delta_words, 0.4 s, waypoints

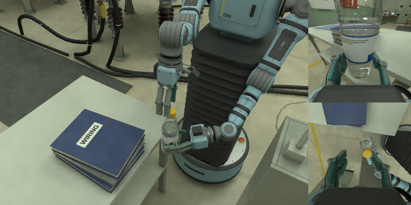R 44 527 540, -1 99 -12, 41 12 90, 71. L 53 746 555, -98 21 -4, -4 0 100, 62. Camera 804, 0 69 72, 100 0 0

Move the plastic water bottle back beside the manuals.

R left 9 down 3 near 4 tipnear 10 ccw 34 tipleft 9 open 6 L up 1 tipaway 0 close 12
